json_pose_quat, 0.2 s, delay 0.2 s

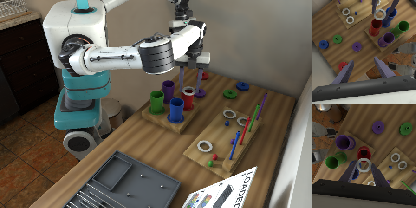R 471 -181 1006, 0 0 -100, 95 -31 0, 58. L 508 54 1049, 8 -25 -97, -95 -31 0, 80. Base. Camera 194 -978 1578, 13 77 -62, 99 -16 1
{"right": {"position": [0.471, -0.181, 1.006], "rotation": [0.000, 0.810, 0.586, 0.002], "gripper": 0.058}, "left": {"position": [0.508, 0.054, 1.049], "rotation": [0.077, 0.801, -0.584, 0.106], "gripper": 0.080}, "base": [0.000, 0.000, 0.000]}

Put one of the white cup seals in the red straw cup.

{"right": {"position": [0.467, -0.176, 1.006], "rotation": [-0.001, 0.807, 0.591, -0.001], "gripper": 0.048}}
